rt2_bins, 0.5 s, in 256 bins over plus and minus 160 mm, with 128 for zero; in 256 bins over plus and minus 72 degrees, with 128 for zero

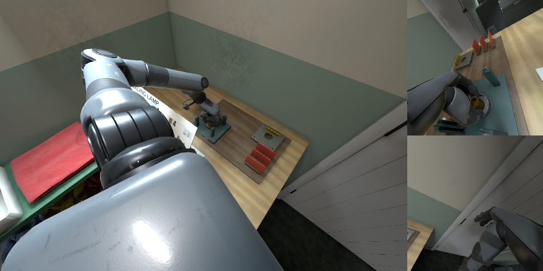R 601 2 561, 0 0 -100, 100 0 0, 96, tips 17 -13 122, 29 106 123, 6 107 125, -18 107 121. L 393 504 57, -2 0 -100, -72 69 1, 29, tips 17 -24 124, 26 -70 125, 6 -69 125, -13 -40 66. Base. Head 59 55. Camera 87 63 697, 30 49 -82, 86 -51 0

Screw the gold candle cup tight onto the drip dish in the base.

0 128 128 128 128 128 128 0 128 128 128 128 128 128 128 128 128 128 128 128 128 127 128 128 127 150 178 128 128 128 128 128 128 128 128 128 128 128 128 128 128 128 128 128
